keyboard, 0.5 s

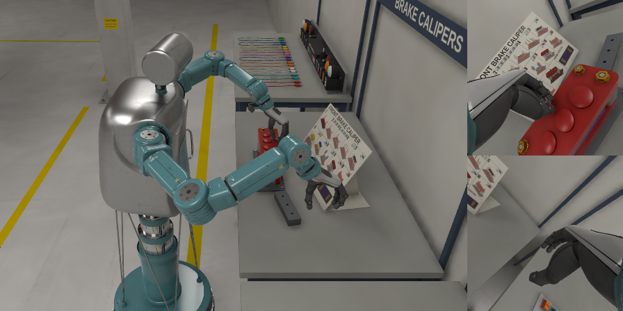R 261 756 956, 0 100 0, 99 0 16, 59, tips 15 10 125, 24 84 125, 6 84 125. L 196 907 1598, -3 100 -4, -95 -2 30, 5, tips 15 -37 124, 24 -56 125, 6 -56 124. Base. Camera 1074, 1 53 85, 100 -1 0

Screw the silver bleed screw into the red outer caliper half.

R> x1 L> d1 w1 e41 x5
